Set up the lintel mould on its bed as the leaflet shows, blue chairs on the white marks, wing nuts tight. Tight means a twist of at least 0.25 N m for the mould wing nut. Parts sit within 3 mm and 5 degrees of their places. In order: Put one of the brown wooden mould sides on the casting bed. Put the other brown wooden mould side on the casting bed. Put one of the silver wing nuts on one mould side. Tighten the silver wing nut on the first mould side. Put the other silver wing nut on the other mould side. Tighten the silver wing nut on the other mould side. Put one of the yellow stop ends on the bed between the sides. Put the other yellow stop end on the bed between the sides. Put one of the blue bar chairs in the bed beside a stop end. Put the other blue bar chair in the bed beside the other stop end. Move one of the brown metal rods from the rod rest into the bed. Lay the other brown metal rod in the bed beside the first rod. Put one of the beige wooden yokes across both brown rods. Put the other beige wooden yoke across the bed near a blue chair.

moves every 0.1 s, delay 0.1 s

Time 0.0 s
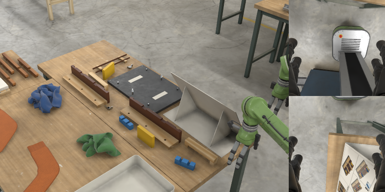C537 R653762575500600500432500426126t518426647i518574647m482574647r482426647e714727538 L602772514500600500567500574126t518574647i518426647m482426647r482574647e653731460

hold
R501497499 L501497500
R501490499e500490500 L501490500e500490500
R500482500e500483500 L501482499e500483500
R500478500e499479500 L501479499e500480500
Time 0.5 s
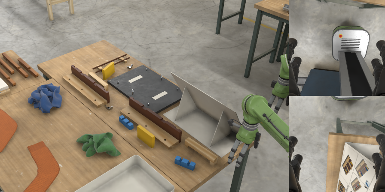C537 R653759575500600500432500426126t518426647i518574647m482574647r482426647e715726538 L602769514500600500568500574126t518574647i518426647m482426647r482574647e653729460

R501481500e500481500 L500481499e500481500
R501488499e501487500 L500487500e500486500
hold
hold
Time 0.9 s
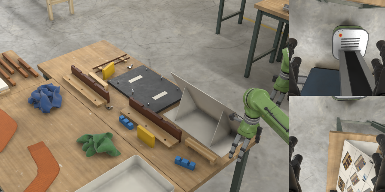C537 R653753575500600500432500426126t518426647i518574647m482574647r482426647e714718538 L602762514500600500567500574126t518574647i518426647m482426647r482574647e653721460

R500499500
hold
hold
L492493508501500501500t500495500i500505500m500505500r500495500e492502509
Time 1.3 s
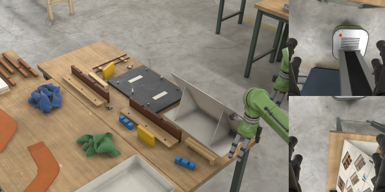C537 R653753575500600500432500426126t518426647i518574647m482574647r482426647e714718538 L602762514500600500567500574126t518574647i518426647m482426647r482574647e653721460

L483485518502500502500t500489500i500511500m500511500r500489500e482499519
L473478528503500503500t500488500i500512500m500512500r500488500e474494527
L467474535503500503500t500490500i500511500m500511500r500489500e470490532
L464471538503500503500t500493500i500511500m500511500r500489500
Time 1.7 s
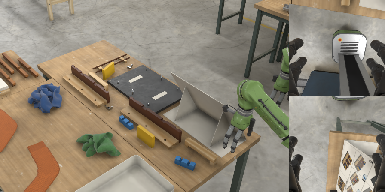C537 R653753575500600500432500426126t518426647i518574647m482574647r482426647e714718538 L592754525497600503567500574106t518561647i518439647m482439647r482561647e643719470

L464469539504500504500t500495500i500511500m500511500r500489500
L465470537504500504500t500495500i500511500m500511500r500489500
L467471534504500504500t500494500i500511500m500511500r500489500
L474476528504500503500t500493500i500511500m500511500r500489500
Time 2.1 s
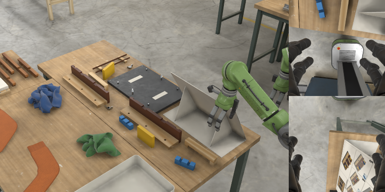C537 R653753575500600500432500426126t518426647i518574647m482574647r482426647e714718538 L578744539494600506567500574089t518555647i518450647m482450647r482550647e632713482

L481482521504500503500t500492500i500511500m500511500r500489500
L490490511t500491500i500512500m500512500r500488500
L497496503t500491500i500512500m500512500r500488500
Lt500491500i500511500m500511500r500489500
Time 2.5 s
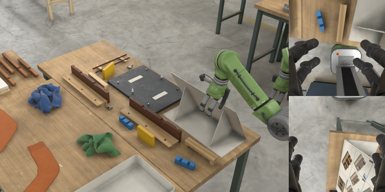C537 R653753575500600500432500426126t518426647i518574647m482574647r482426647e715718538 L571738547491599510567499574062t518544647i518465647m482465647r482535647e624709490

Lt500491500i500505500m500505500r500495500
Lt500488500i500505500m500505500r500495500
Lt500495500i500502500m500502500r500498500
Lt500492498i500515496m500515496r500485496
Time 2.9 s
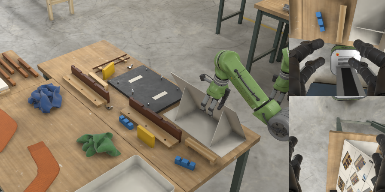C537 R653753575500600500432500426126t518426647i518574647m482574647r482426647e715718538 L571738547491599510567499574044t518532647i518472647m482472647r482528647e624709490

Lt500497500i500501500m500501500r500499500
Lt500493499i500507498m500507498r500493498 B500499501
Lt500498501i500494502m500494502r500506502 B500494504
B500488508
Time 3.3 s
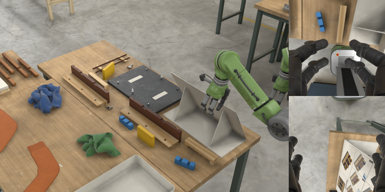C537 R653753575500600500433500426126t518426647i518574647m482574647r482426647e715718538 L571738547491599510567498574032t518526646i518478646m482478646r482522646e625709490

Li500495501m500495501r500505501 B499482512
B499476516
B499469520
B499463524
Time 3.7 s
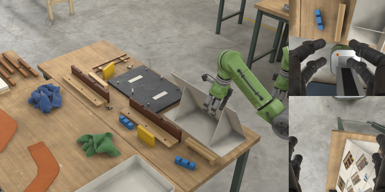C537 R656753580500600500436500423126t518426647i518574647m482574647r482426647e719718546 L575738548490599510564498577037t518527647i518473647m482473647r482527647e632709494

B499459527
B500454531
B500449534
B500445537
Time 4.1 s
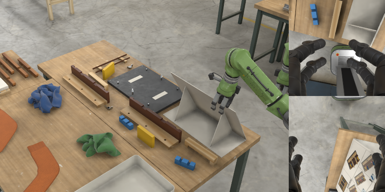C537 R660753589500600500442500418126t518426647i518574647m482574647r482426647e725718558 L582738551489599509558498582037t518527647i518473647m482473647r482527647e641709500

B500442538
B500439540
B499437542
B499435544
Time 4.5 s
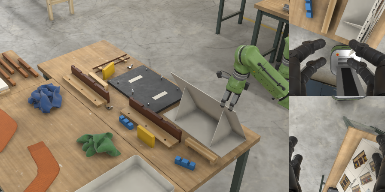C537 R665753604500600500452500412126t518426647i518574647m482574647r482426647e733718579 L592738557489599508548498588037t518527647i518473647m482473647r482527647e656709512

B500433545
B501432545
B500433544
B500434544
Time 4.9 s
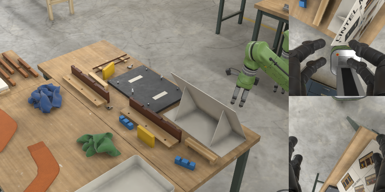C537 R669753622500600500466500406126t518426647i518574647m482574647r482426647e740718611 L604737565487599506534499594037t518527647i518473647m482473647r482527647e675709532

B500435544
B500436543
B500438541
B500442539
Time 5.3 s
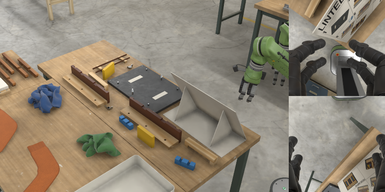C537 R671753639500600500478500402126t518426647i518574647m482574647r482426647e742718636 L613738573487599504522499598037t518527647i518473647m482473647r482527647e688709550

B500446536
B499449533
B499453531
B499459528
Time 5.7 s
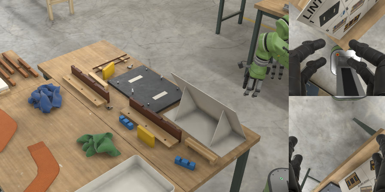C537 R670753652500600500488500401126t518426647i518574647m482574647r482426647e742718657 L619738581486599503512499599037t518527647i518473647m482473647r482527647e696709565

B499464524
B499469520
B500475516
B500482513
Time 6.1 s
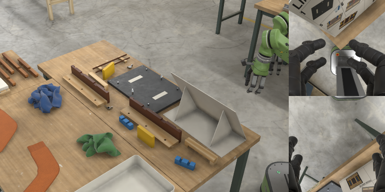C537 R669753659500600500494500400126t518426647i518574647m482574647r482426647e741718667 L623737586486599502506499600037t518527647i518473647m482473647r482527647e700709573

B500488509
B500494504
B501496503
B504493506
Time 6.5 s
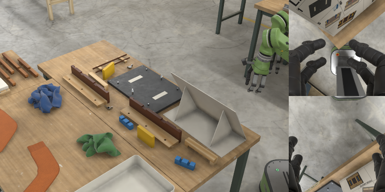C537 R668753662500600500496500400126t518426647i518574647m482574647r482426647e739718672 L624738587486599502504499600037t518527647i518473647m482473647r482527647e701709578

B508486512
B512478517
B515471523
B519465528
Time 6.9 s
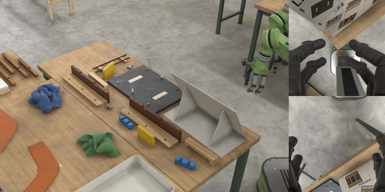C537 R664753664500600501500501400126t518426647i518574647m482574647r482426647e735718677 L622738587486599502500498600037t518527647i518473647m482473647r482527647e700709581

B523459533
B527454538
B529450542
B531446545
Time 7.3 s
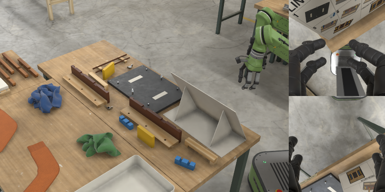C537 R648753674500600500512500401126t518426647i518574647m482574647r482426647e716718696 L615737594486599500488499599037t518527647i518473647m482473647r482527647e693709597

B533443547
B535441549
B536439551
R500500501 B537437552
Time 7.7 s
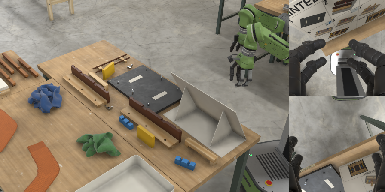C537 R630753682500600500524500403126t518426647i518574647m482574647r482426647e698718710 L608737598486599498476499597037t518527647i518473647m482473647r482527647e686709609

B537437552
B537438551
B536440550
B535441549
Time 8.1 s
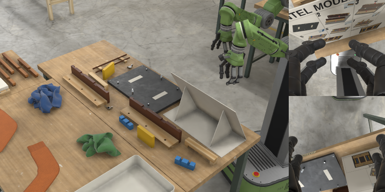C537 R606753689500600500539500408126t518426647i518574647m482574647r482426647e670718727 L597737603487599496461499592037t518527647i518473647m482473647r482527647e673709625

B532444547
B530448543
B527453539
B525458535
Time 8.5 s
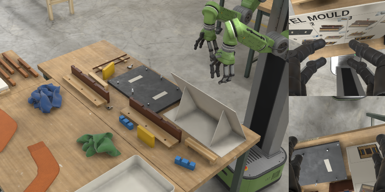C537 R585753692500600500551500414126t518426647i518574647m482574647r482426647e642718738 L588738605487599494449499586037t518527647i518473647m482473647r482527647e660709637

B521463531
B518468526
B514475520
B510482515
